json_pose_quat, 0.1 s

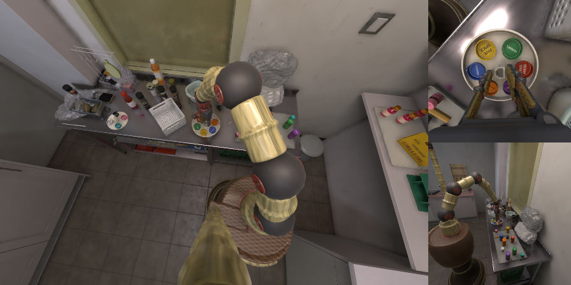R 480 396 54, 0 -2 -100, 46 89 -1, 37. Base. Camera 31 213 923, 34 10 -93, 27 -96 0
{"arm": {"position": [0.480, 0.396, 0.054], "rotation": [0.001, 0.239, 0.971, -0.008], "gripper": 0.037}, "base": [0.000, 0.000, 0.000]}

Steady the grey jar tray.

{"arm": {"position": [0.479, 0.393, 0.070], "rotation": [-0.001, 0.236, 0.972, -0.005]}}
